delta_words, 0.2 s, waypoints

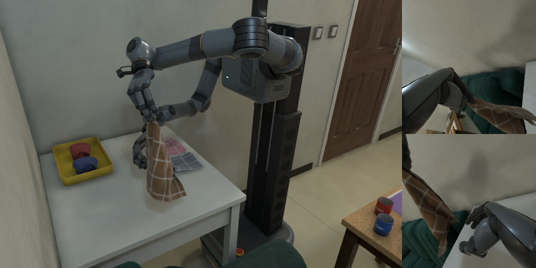R -170 552 884, 54 41 -74, -81 -1 -59, 42, tips 17 18 123, 26 76 125, 6 76 125, -15 76 121. L -155 336 776, 34 90 -29, 13 26 96, 0, tips 10 -54 119, 23 -38 120, 6 -60 130, -13 -48 120. Base. Camera 1477, 0 46 89, 100 0 0

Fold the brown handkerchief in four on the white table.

R open 1t500499500i500500500m500500500r500500500 L right 0 open 1t511476486i499510494m500523488r500500500 B500500500
